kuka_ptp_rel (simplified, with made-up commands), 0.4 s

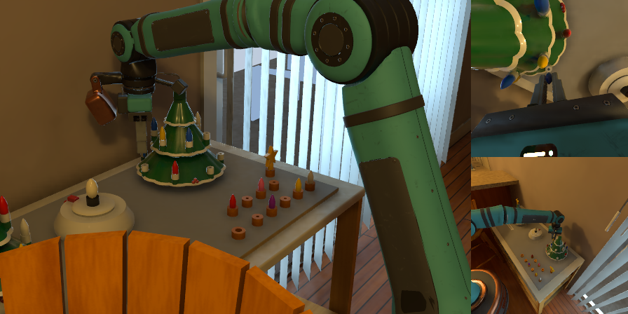R joints -5 20 86 0 74 -57, 847 70 96, -1 0 -100, -88 47 1, 12. Camera -260 656 613, 73 -55 -40, -59 -80 2

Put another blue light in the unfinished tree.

PTP_REL {A1 0.02, A2 0.15, A3 0.39, A4 0.00, A5 -0.53, A6 -0.02}
GRIP(8.8)
